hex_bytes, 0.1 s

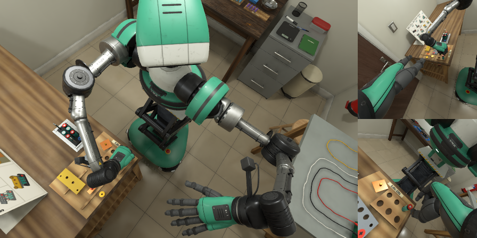R -131 836 161, 1 100 1, 41 -1 91, 13, tips 15 27 125, 15 67 126, 6 44 74, -10 40 66, -22 39 60. L 155 576 -1, 4 98 19, 97 -8 23, 49, tips 69 -87 87, 34 -146 93, 6 -157 98, -23 -147 95, -49 -123 82. Base. Camera 1798, 13 91 39, 99 -14 0

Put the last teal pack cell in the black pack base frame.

7FB80081F800800800DD58008008008008008008008008008008008008008008008008008008008008007C4800800800800800800800800800800800800800800800800800800
